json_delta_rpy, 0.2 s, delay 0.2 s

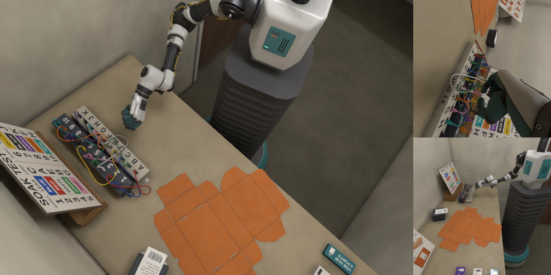R 424 -442 955, 57 -62 -54, 72 69 -3, 4, tips 18 32 106, 18 59 108, 6 43 74, -10 40 66, -22 39 60. Base. Camera 821 -30 2041, -41 -7 -91, -39 91 11

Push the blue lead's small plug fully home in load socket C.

{"arm": {"position": {"x": 14.0, "y": 13.5, "z": -6.7}, "rotation": {"roll": 1.6, "pitch": -2.6, "yaw": 3.5}, "grip": 0.00, "thumb": {"thumb_x": 0.3, "thumb_y": 1.1, "thumb_z": -0.3}, "index": {"index_x": 0.2, "index_y": -0.8, "index_z": -0.2}, "middle": {"middle_x": 0.0, "middle_y": 0.8, "middle_z": -0.6}, "ring": {"ring_x": 0.1, "ring_y": -1.1, "ring_z": -0.6}, "little": {"little_x": 0.0, "little_y": -0.1, "little_z": 1.5}}}
